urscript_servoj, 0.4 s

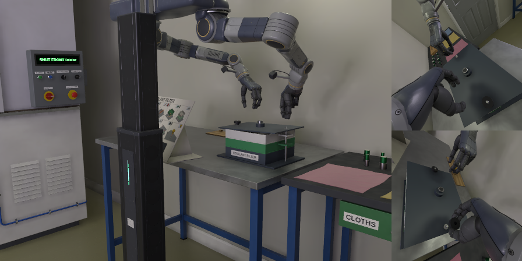R joints 88 82 -112 99 110 -43 -55, 403 -323 1070, 0 0 -100, 63 77 0, 23, tips 15 25 125, 24 64 126, 6 64 125, -10 43 56, -22 42 51. L joints 13 81 -102 79 105 -44 -37, 441 -93 1092, 0 0 -100, 5 100 0, 47, tips 15 -16 124, 24 -78 126, 6 -78 125, -10 -40 66, -21 -39 60. Torso joints 791. Base. Camera -881 -1180 1270, 66 73 -17, 74 -67 -1
servoj([1.5405, 1.4341, -1.9537, 1.7286, 1.9169, -0.7498, -0.9536]) # right
rq_move(193) # right
set_thumb([0.015, 0.025, 0.125]) # right
set_index([0.024, 0.064, 0.126]) # right
set_middle([0.006, 0.064, 0.125]) # right
set_ring([-0.010, 0.043, 0.056]) # right
set_little([-0.022, 0.042, 0.051]) # right
servoj([0.2340, 1.4120, -1.7822, 1.3766, 1.8293, -0.7748, -0.6380]) # left
rq_move(131) # left
set_thumb([0.015, -0.016, 0.124]) # left
set_index([0.024, -0.078, 0.126]) # left
set_middle([0.006, -0.078, 0.125]) # left
set_ring([-0.010, -0.040, 0.066]) # left
set_little([-0.021, -0.039, 0.060]) # left
set_torso([0.791])
set_base([0.000, 0.000, 0.0000])

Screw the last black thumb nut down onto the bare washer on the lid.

servoj([1.5401, 1.4323, -1.9550, 1.7273, 1.9163, -0.7490, -0.9546]) # right
rq_move(233) # right
set_thumb([0.017, 0.041, 0.121]) # right
set_index([0.022, 0.053, 0.123]) # right
set_middle([0.006, 0.061, 0.124]) # right
set_ring([-0.011, 0.042, 0.056]) # right
set_little([-0.021, 0.042, 0.052]) # right
servoj([0.1958, 1.3393, -1.6910, 1.2433, 1.9515, -0.9942, -1.0503]) # left
set_middle([0.006, -0.077, 0.125]) # left
